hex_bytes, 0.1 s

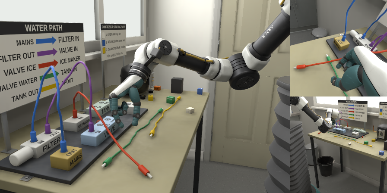R -47 261 691, 17 91 -38, -93 2 -38, 13, tips 15 28 125, 15 67 125, 6 44 74, -10 41 66, -22 39 60. Base. Camera 353, 0 26 97, 100 0 0

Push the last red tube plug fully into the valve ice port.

8C382F8918377EE71FDF9800800800800800800800800800800800800800800800800800800
